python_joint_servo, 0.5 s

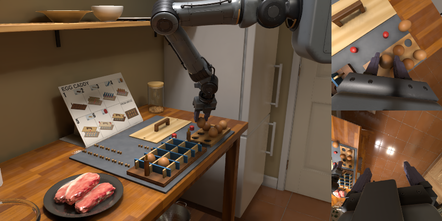R joints 153 4 -134 116 -29 42 -159, 390 -29 443, 0 0 -100, 0 -100 0, 94. L joints 5 91 -60 125 -9 -41 -70, 319 439 106, 46 13 -88, 27 -96 0, 39. Torso joints 774. Base. Camera -992 520 559, 95 6 -30, 6 -100 -1
right.servo_j([2.672, 0.062, -2.345, 2.031, -0.513, 0.741, -2.780])
right.gripper.move(0.094)
left.servo_j([0.083, 1.596, -1.054, 2.179, -0.159, -0.707, -1.230])
left.gripper.move(0.039)
torso.move(0.774)
base.move(0.000, 0.000, 0.000)

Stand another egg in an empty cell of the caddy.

right.servo_j([2.671, 0.061, -2.345, 2.031, -0.513, 0.739, -2.779])
left.servo_j([0.049, 1.962, -1.293, 2.343, 0.181, -0.533, -1.297])
left.gripper.move(0.037)
torso.move(0.775)
